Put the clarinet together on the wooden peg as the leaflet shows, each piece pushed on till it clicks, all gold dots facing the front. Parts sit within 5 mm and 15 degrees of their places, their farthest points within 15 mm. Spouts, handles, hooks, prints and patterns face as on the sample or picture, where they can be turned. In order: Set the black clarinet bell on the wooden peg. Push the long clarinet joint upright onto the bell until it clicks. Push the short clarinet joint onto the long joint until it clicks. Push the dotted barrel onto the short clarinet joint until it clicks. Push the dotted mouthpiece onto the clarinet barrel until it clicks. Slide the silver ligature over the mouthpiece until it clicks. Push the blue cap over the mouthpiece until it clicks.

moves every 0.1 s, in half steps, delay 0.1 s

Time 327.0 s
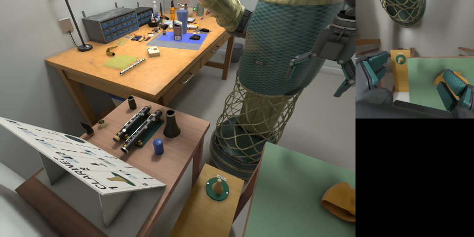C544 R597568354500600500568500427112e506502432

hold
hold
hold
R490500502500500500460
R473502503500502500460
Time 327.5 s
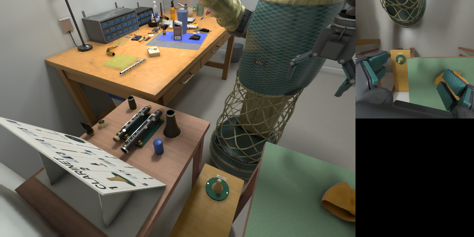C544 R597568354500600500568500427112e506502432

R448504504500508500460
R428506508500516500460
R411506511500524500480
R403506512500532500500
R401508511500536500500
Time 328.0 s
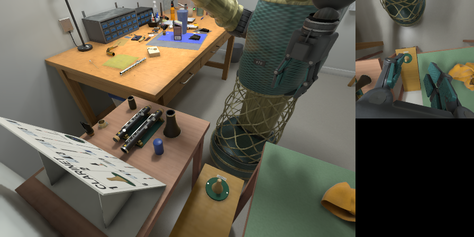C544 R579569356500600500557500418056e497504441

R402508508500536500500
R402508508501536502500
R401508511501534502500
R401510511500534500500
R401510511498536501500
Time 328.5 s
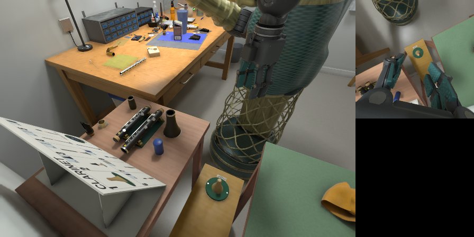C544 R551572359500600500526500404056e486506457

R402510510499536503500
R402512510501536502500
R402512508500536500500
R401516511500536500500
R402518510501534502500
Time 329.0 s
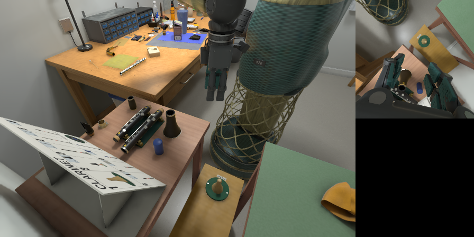C544 R524575361501600500492500400056e478508470

R404518509501534502500
R404522509501536502500
R407528511498534501500
R419534508498524501500
R436538507501514502500
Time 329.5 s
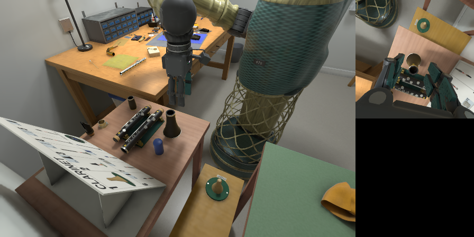C544 R498581364501600499461500408056e472512480

R464534502501506502500
R487526501
R500514500
hold
R502500499
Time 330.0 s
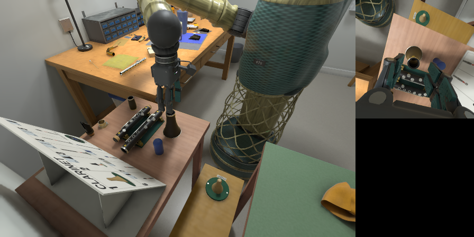C544 R491588365500600500458500409056e470517482

hold
R501500502
R501508502
R499518503
R500534504
R502546504
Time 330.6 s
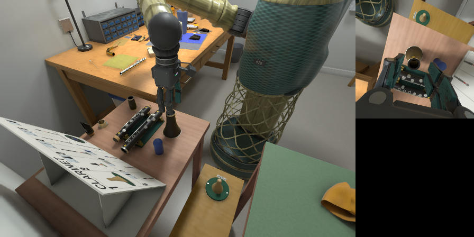C544 R491590365500600500458500409056e470517482

R501544502
R500536500
R502526499
R502518499
R502508499
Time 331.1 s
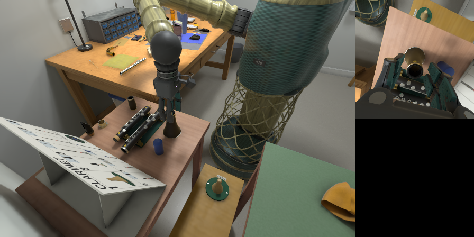C544 R491601366500600500458500409056e468521481

R500502500
hold
R500500500500500500460
R502500499500500500460
R502498499500500500460
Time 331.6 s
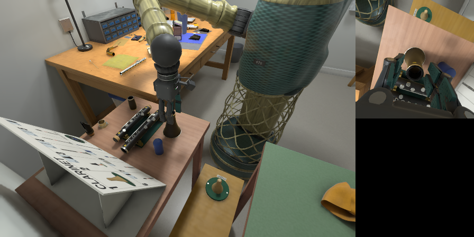C544 R491602366500600500458500409052e468522481

R502498499500500500460
R500500500500500500490
R500500500500500500490
R500498500500500500490
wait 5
R504488498
R509476496
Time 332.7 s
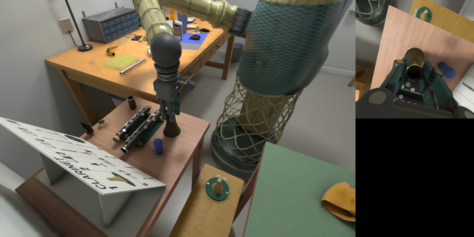C544 R491602366500600500458500409032e468522481

R531468485500496500500
R555468475500490500500
R574468465501478502500
R589466459500468500500
R594468456500464500500
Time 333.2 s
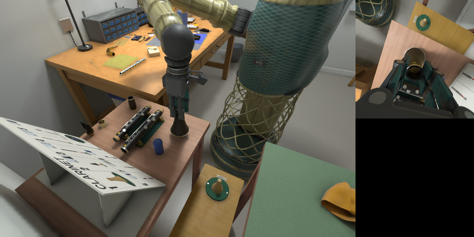C544 R502595361500600500466500406032e472518475

R594472456500464500500
R592486455500464500500
R590506456499464498500e524512434
R582536462499464498500e519528436
R570562466500464500500
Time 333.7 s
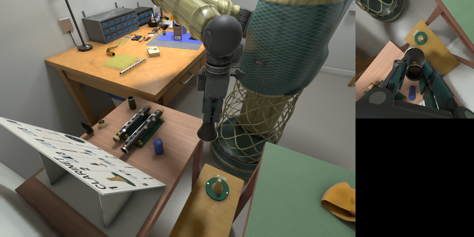C544 R527590349500600500499500400032e479515458

R555584475500462500500
R542596482500462500500
R530602488499464498500
R522604491499464498500
R514604492498462501500
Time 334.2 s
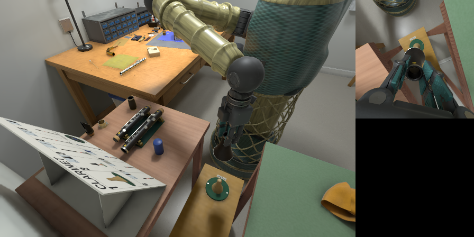C544 R541612343500600501534501406032e482528443

R511606495498462501500
R509606496500466500500
R506606498500472500500
R502598499500482500500
R503586501498492501500
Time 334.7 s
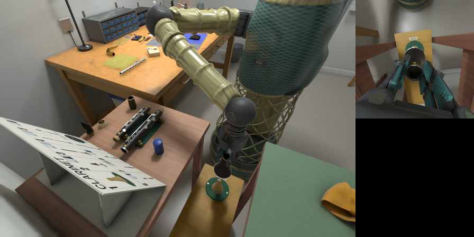C544 R544641341500600500562500422032e482545436

R500562500
R500538500
R500514500500500500500
hold
hold
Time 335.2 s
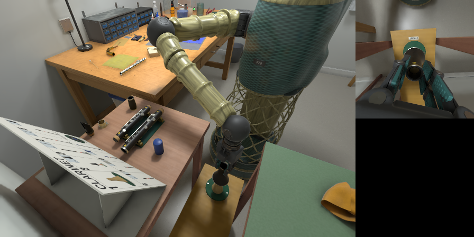C544 R544656341500600500565500424032e483554434

hold
R500510500
R497524499
R497544499
R497558499e501538493
R500564500e501548493
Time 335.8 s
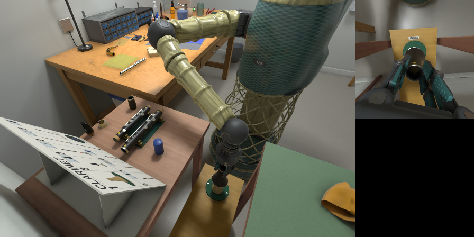C544 R543662341500600500565500424032e483557433

R500562500e503542492
R502554499
R502542499
R500530500
R500520500
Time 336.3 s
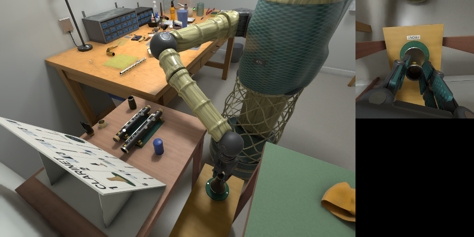C544 R543677341500600500565500424032e484567430

R500514500
R500512500
hold
R501502502
hold
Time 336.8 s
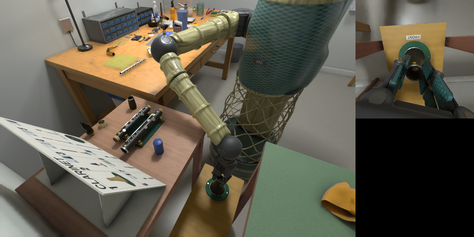C544 R543681341500600500565500424032e485569430

hold
hold
R500502500
R500506500
R500508500
R500500500
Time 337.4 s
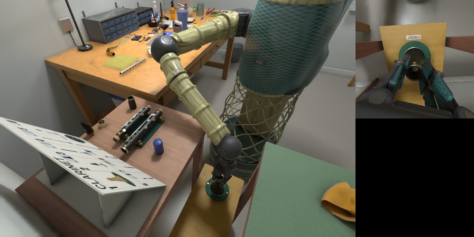C544 R543682341500600500565500424032e485570430

hold
hold
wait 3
R500500500500500500519
hold
hold
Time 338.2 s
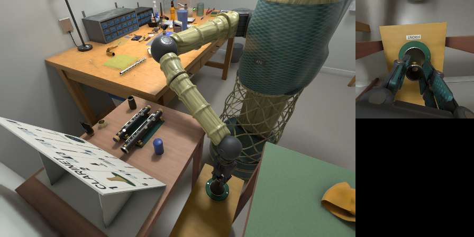C544 R543682341500600500565500424032e484569430

hold
hold
R501492502
R501478502
R500454500500502500500
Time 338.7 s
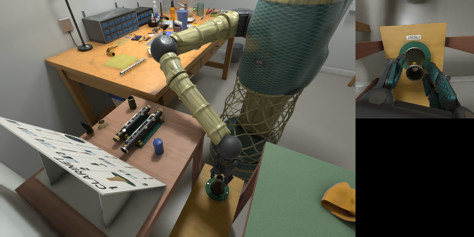C544 R543681341500600500565500424051e484569430

R499428498500504500500
R499408498499518503500
R496398502497538503500
R493396505498552505500
R489398505499562507500
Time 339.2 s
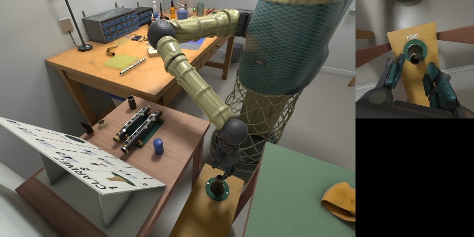C544 R542659341498600498548500413051e483556433

R484402504499566507500
R482404508499568507500
R476406510501568508500
R470406512501566508500e506438519
R465410515503566507500
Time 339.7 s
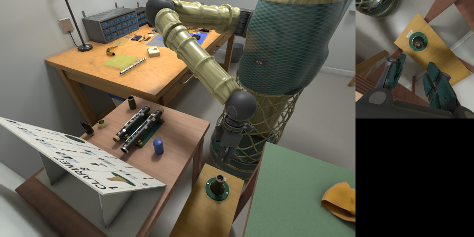C544 R537632343490599501488500401051e483536438

R456414520503566507500
R448418521505566507500
R441424525505568507500
R434436529508568508500
R427444533507566506500
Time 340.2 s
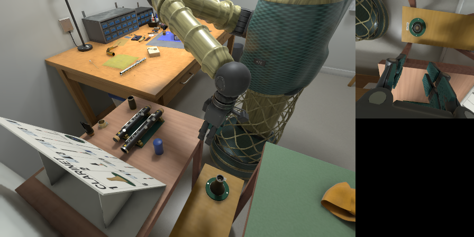C544 R524610349487598512432500427051e484520446

R421454535509566505500
R415462535509566505500
R413472536508566503500
R414478538510566502500
R412484539509566501500
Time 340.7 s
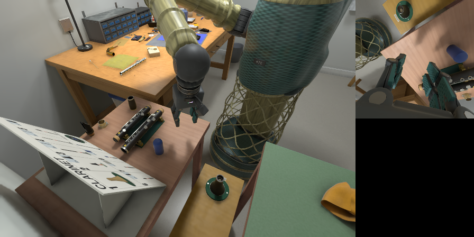C544 R501599359495597525402500481051e481513457

R412486539509566501500
R410492539508564499500
R408500540508562499500
R419514534506550500500
R435528527504530500500
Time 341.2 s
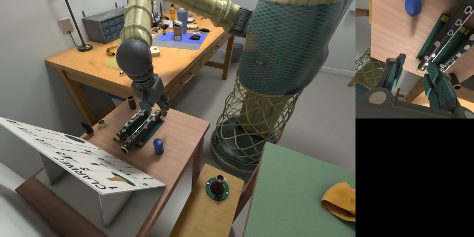C544 R477597369514594530409500541051e476514467

R462536518502514499500
R483534507
R496522502501500502500
R502510499
hold
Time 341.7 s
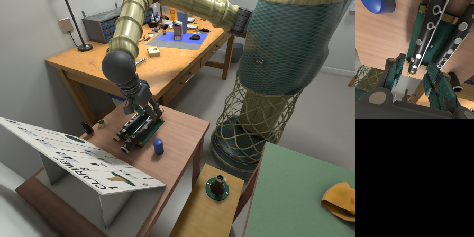C544 R470605372517594530413500550051e472519470

hold
R500500500
R500508500
R498518501
R496536502
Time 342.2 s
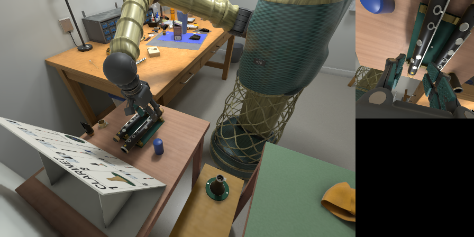C544 R470606372517594530413500549051e472519470

R496548502
R500548500
R502536499
R502526499
R500518500
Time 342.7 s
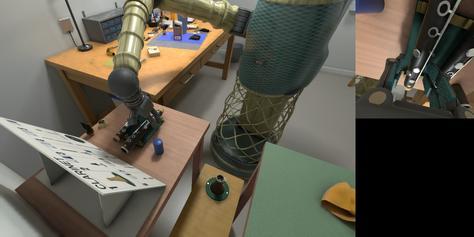C544 R469617373517594530413500549051e471524468

R500510500
hold
hold
R500500500500500500460
R500500500500500500460
R500500500500500500460
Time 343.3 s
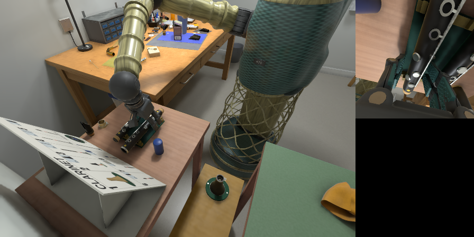C544 R469619373517594530413500549049e471526468

R500498500500500500469
hold
hold
R502498499
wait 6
R502496499
hold
hold
hold
R500486500
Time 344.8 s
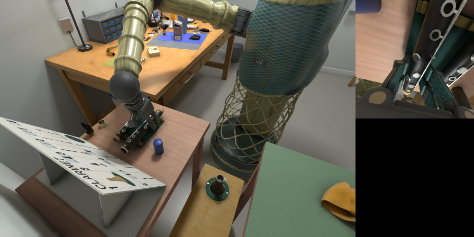C544 R469619373517594530413500549031e471526468

R504472498
R517458493496500502500
R535450485493500503500
R557450476484500509500
R576454469476502514500
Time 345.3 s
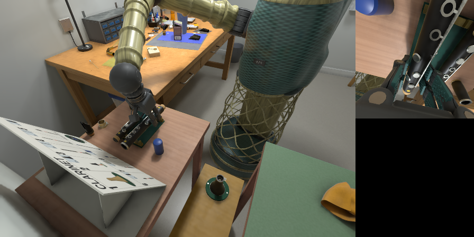C544 R473612371516595528413500549031e472521469

R581460466470502517500e510458524
R581466466468500518500
R581472466468500518500
R583474465468502518500
R585472465468502518500
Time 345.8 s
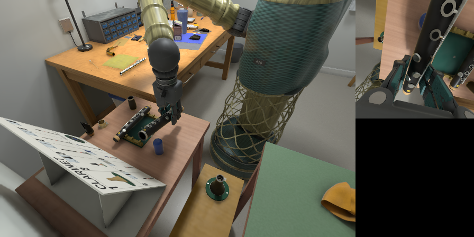C544 R494602362501600502414499550031e476509474

R585476465466500518500
R585482465466500518500
R585492465468500518500
R585506465468500518500
R583520465468500518500
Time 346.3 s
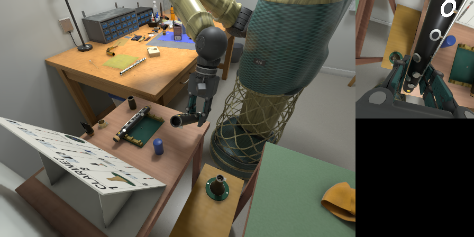C544 R516597353483595473414500551031e486495471

R576538469468500518500e546480438
R566552472467502520500e535504427
R554568478467502520500
R545576479469500519500
R536582483468500518500
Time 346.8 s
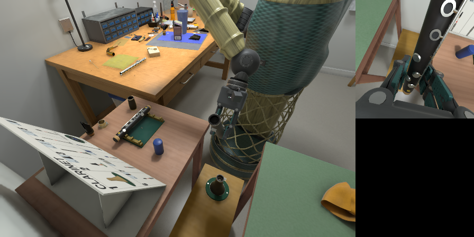C544 R535609345467579448415499553031e496492453

R529586486467500520500
R522590491467500520500
R518590492467502520500
R513592495467502520500e511618417
R509594496469502519500e521616420
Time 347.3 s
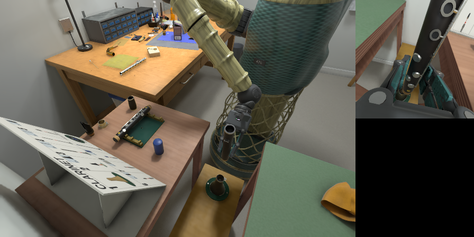C544 R542632342455554428415500553031e496517431

R507590497476502514500
R506582500485500511500
R503562501493500505500
R501538502
R500516500
